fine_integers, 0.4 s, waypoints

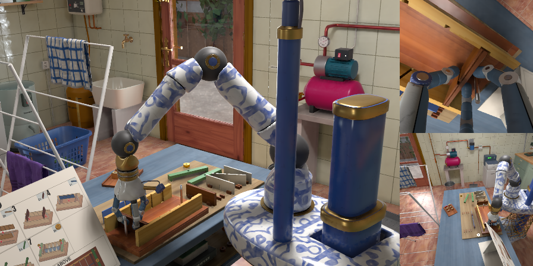R 311 386 74, 5 -5 -100, -23 97 -6, 25, tips 0 -21 146, 17 11 145, -17 11 145. Base. Camera -812 1000 785, 75 -58 -33, -62 -78 -2
31132,38575,7369,-3624,30804,-901,2519,0,-2134,14619,1729,1054,14546,-1725,1052,14534,0,0,0

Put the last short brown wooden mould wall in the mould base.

31137,38595,8044,-3624,30804,-901,3073,0,-2407,14619,2131,1181,14686,-2080,1222,14651,4,3,0
